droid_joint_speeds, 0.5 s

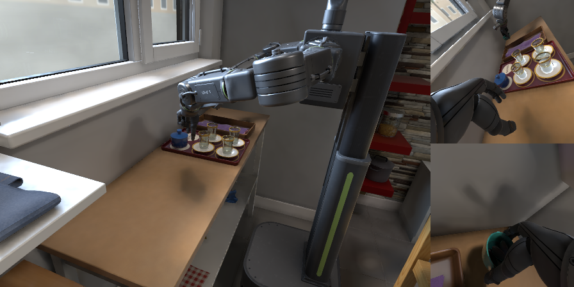R joints 79 48 -106 96 39 -81 118, 560 -309 84, 7 -4 -100, 57 -82 7, 66, tips 13 -1 105, 20 82 106, 6 74 106, -9 36 47, -18 35 43. L joints 93 82 -111 117 100 -40 -29, 432 282 160, 0 -1 -100, -57 82 -1, 44, tips 12 -11 105, 20 -68 105, 6 -67 105, -9 -34 55, -18 -33 50. Torso joints 746. Base. Camera 92 1026 514, 29 -86 -43, -94 -34 5

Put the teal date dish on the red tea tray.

[0.31, -0.51, -0.46, -0.03, 0.30, 0.05, 0.36, 0.36, 0.000, 0.000, 0.000, 0.000, 0.000, 0.000, 0.000, 0.000, 0.000, 0.000, 0.000, 0.000, 0.000, 0.000, 0.000, -0.02, -0.01, -0.01, -0.01, -0.01, 0.03, -0.01, 0.45, 0.000, 0.000, 0.000, 0.000, 0.000, 0.000, 0.000, 0.000, 0.000, 0.000, 0.000, 0.000, 0.000, 0.000, 0.000, 0.009, 0.000, 0.000, 0.000]
